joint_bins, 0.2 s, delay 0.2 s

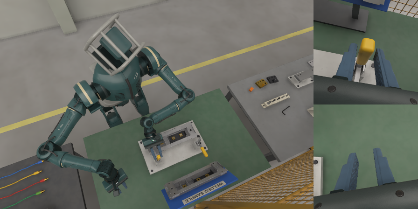R joints 83 64 -76 105 -107 79 40, 529 -324 1017, 42 0 -91, 1 -100 1, 25. L joints 74 11 -85 106 -158 85 78, 508 -74 1001, 78 -21 -59, -26 -97 0, 28. Torso joints 403. Base. Camera 655 -239 2067, -34 30 -89, 61 79 3

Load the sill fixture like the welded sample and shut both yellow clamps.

128 128 128 128 128 128 128 58 134 128 135 135 136 137 126 74 128 128 128 128
